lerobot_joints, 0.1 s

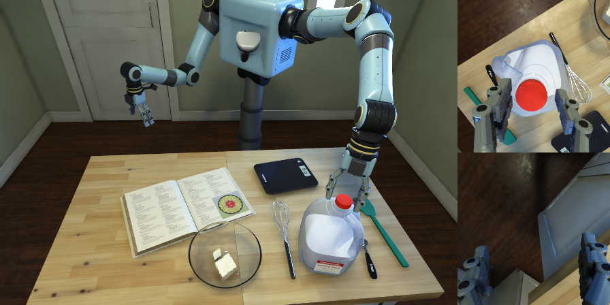R joints 30 0 86 0 -115 0, 515 -241 81, 0 0 -100, 0 100 0, 104. L joints -53 129 56 152 -51 -17, 508 679 248, 20 6 -98, 25 -97 0, 57. Torso joints 584. Camera 1077 775 804, -58 -50 -64, -67 74 3
{"right_j1.pos": 29.6, "right_j2.pos": 0.0, "right_j3.pos": 86.1, "right_j4.pos": 0.0, "right_j5.pos": -115.3, "right_j6.pos": 0.0, "right_grip.pos": 100, "left_j1.pos": -52.6, "left_j2.pos": 128.8, "left_j3.pos": 56.1, "left_j4.pos": 151.9, "left_j5.pos": -51.3, "left_j6.pos": -16.6, "left_grip.pos": 55, "t1.pos": 584.0}

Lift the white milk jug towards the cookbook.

{"right_j1.pos": 29.6, "right_j2.pos": 0.1, "right_j3.pos": 86.1, "right_j4.pos": 0.1, "right_j5.pos": -115.3, "right_j6.pos": 0.0, "right_grip.pos": 100, "left_j1.pos": -52.7, "left_j2.pos": 128.9, "left_j3.pos": 56.0, "left_j4.pos": 152.0, "left_j5.pos": -51.3, "left_j6.pos": -16.6, "left_grip.pos": 16, "t1.pos": 584.0}
